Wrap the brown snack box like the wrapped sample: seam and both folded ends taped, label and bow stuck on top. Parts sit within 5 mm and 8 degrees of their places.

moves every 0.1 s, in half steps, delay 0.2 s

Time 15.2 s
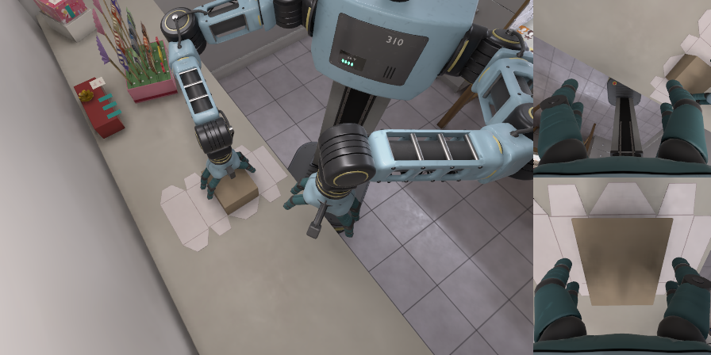C564 R474691345501600501583499556112t519427627i519572627m481572628r481428628e452627418 L530641303501600500411500545112t519566631i519434631m481434631r481566631e605598315

hold
hold
Rt500506503i500495503m500494503r500505503
Rt500512504i500489504m500488504r500511504
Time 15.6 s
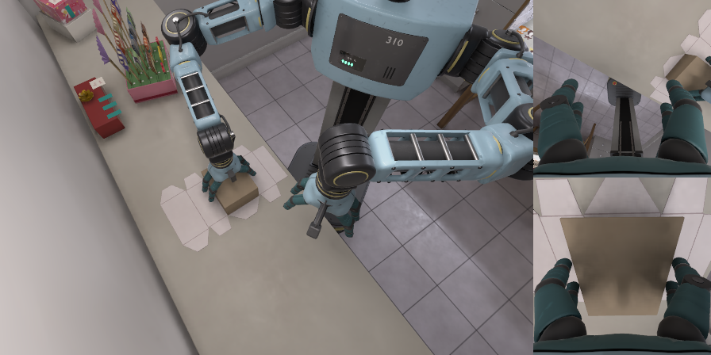C564 R474695345501600500583499555112t519427627i519572627m481572628r481428628e452628418 L530641303501600500411500545112t519566631i519434631m481434631r481566631e605598315

Rt500512503i500489503m500488503r500511503
Ri500496501m500499500r500510502
Rt500505502i500497501m500497501r500502501
Rt500506503i500494503m500493503r500504502
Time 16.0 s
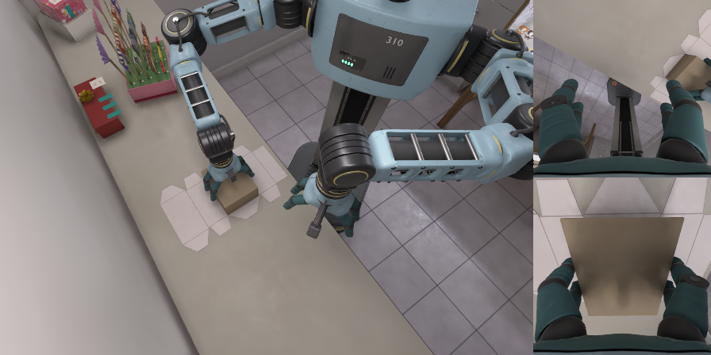C564 R474695345501600500583499555112t519436630i519566629m481566630r481435630e452628418 L530641303501600500411500545112t519566631i519434631m481434631r481566631e605598315

Ri500492504m500491504
R504500501t500505502
Ri500493503m500493503
hold
hold
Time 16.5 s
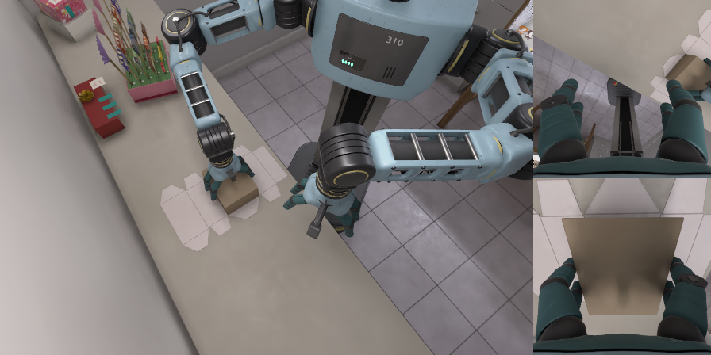C564 R474694345501600500583499555112t519436631i519566630m481566630r481435631e452627418 L530641303501600500411500545112t519566631i519434631m481434631r481566631e605598315

R502496501
R502492501499500502500
R501492502
R500494506499498502500
R500498506t500506502i500493502m500493502r500505502
R501502504t500507502i500492502m500492502r500506502
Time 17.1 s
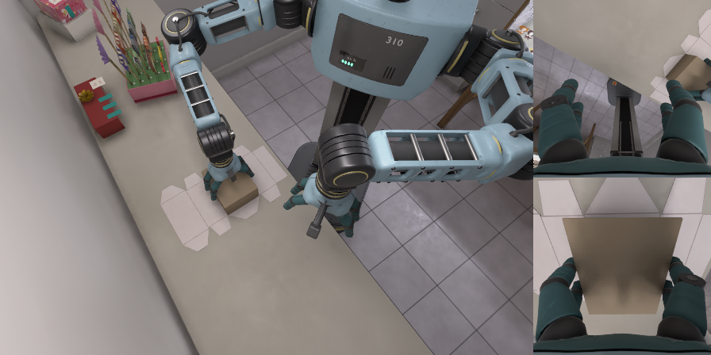C564 R474694345500600500583500555112t519437631i519566631m481565631r481436631e452627418 L530641303501600500411500545112t519566631i519434631m481434631r481566631e604598315

R503504503t500508502i500490503m500490503r500508503
R504504501t500509502i500489503m500489503r500510503
Rt500510503i500488504m500487504r500511504
Rt500510503i500486504m500486504r500513504
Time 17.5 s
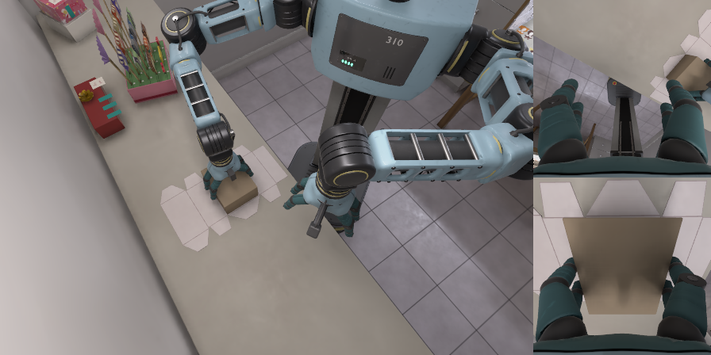C564 R473694346500600500583500556111t519438631i519565631m481565631r481436631e452627418 L530641303501600500411500545112t519566631i519434631m481434631r481566631e605598315

Rt500511503i500485504m500485504
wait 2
Rt500505502i500493502m500493502r500506502
Rt500499500i500501500m500501500r500499500
Rt500498500i500502500m500502500r500498500
Rt500496500i500504499m500504499r500496499
Rt500492497i500507497m500507497r500493497
Rt500492496i500507496m500507496r500493495
Rt500493496r500493496
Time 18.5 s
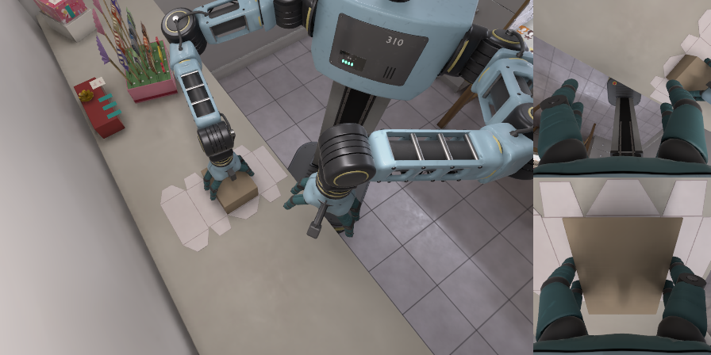C564 R473694346500600500583500556112t519434631i519568630m481567630r481433631e452627418 L530641303501600500411500545112t519566631i519434631m481434631r481566631e604598315

Rt500498498i500501499m500502499r500498498
Rt500501500m500499500
Rr500502501
R501492502r500501501
